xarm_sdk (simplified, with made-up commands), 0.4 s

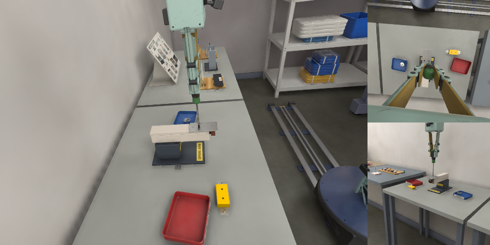R 910 143 306, -1 -1 -100, 6 100 -1, 30. Camera 882 706 570, 11 -80 -58, -99 -6 -11
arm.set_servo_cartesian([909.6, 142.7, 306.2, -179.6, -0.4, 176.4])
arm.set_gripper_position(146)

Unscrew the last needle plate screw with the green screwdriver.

arm.set_servo_cartesian([909.4, 142.4, 312.2, -179.7, -0.4, 176.6])
arm.set_gripper_position(105)
